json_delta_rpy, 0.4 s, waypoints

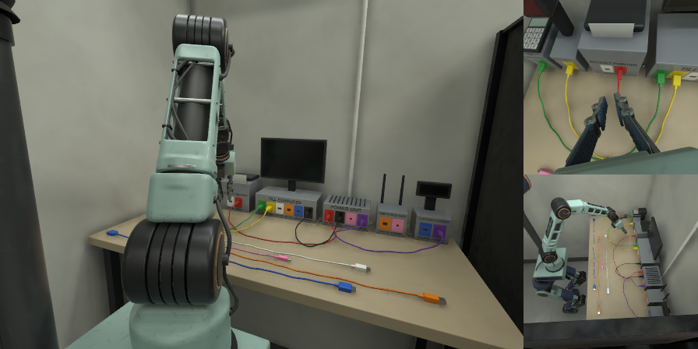R 608 271 100, 47 18 -86, 37 -93 0, 19. Base. Camera -218 -215 363, 91 37 -19, 38 -92 2

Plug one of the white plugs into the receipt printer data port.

{"arm": {"position": {"x": -53.3, "y": 4.3, "z": -2.0}, "rotation": {"roll": 0.0, "pitch": 0.5, "yaw": 24.2}}}
